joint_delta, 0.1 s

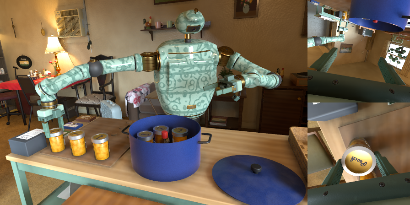R joints 93 86 -97 48 127 -94 -65, 339 -750 887, 0 0 -100, -83 57 0, 71. L joints 65 42 -62 115 120 -36 -34, 460 -18 1044, 9 -98 -17, 100 9 1, 96. Torso joints 278. Base. Camera 1352 -452 1282, -94 17 -28, 19 98 -5

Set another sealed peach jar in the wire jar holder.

R524513521519487457515488 L499501501501501500499500 B500500500
